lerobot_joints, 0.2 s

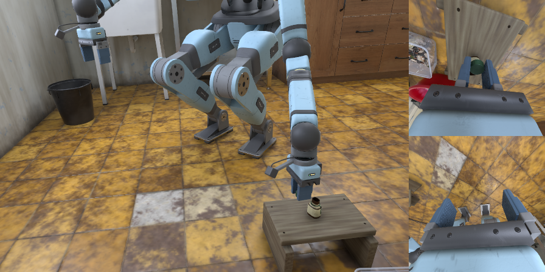R joints 52 30 -68 97 58 -94 59, 570 -150 564, 0 0 -100, 0 -100 0, 94. L joints 7 14 22 59 9 -69 112, 445 582 223, 2 5 -100, -66 -75 -5, 25. Torso joints 29. Camera 1110 808 737, -68 -59 -44, -64 77 -5
{"right_j1.pos": 51.9, "right_j2.pos": 30.5, "right_j3.pos": -67.9, "right_j4.pos": 96.5, "right_j5.pos": 58.0, "right_j6.pos": -93.8, "right_j7.pos": 58.6, "right_grip.pos": 100, "left_j1.pos": 6.6, "left_j2.pos": 14.2, "left_j3.pos": 22.5, "left_j4.pos": 59.1, "left_j5.pos": 9.1, "left_j6.pos": -68.9, "left_j7.pos": 111.7, "left_grip.pos": 27, "t1.pos": 28.6}

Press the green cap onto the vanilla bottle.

{"right_j1.pos": 51.9, "right_j2.pos": 30.5, "right_j3.pos": -67.9, "right_j4.pos": 96.6, "right_j5.pos": 58.1, "right_j6.pos": -93.9, "right_j7.pos": 58.6, "right_grip.pos": 100, "left_j1.pos": 1.6, "left_j2.pos": 15.2, "left_j3.pos": 21.5, "left_j4.pos": 64.6, "left_j5.pos": 7.8, "left_j6.pos": -65.7, "left_j7.pos": 120.8, "left_grip.pos": 0, "t1.pos": 27.7}
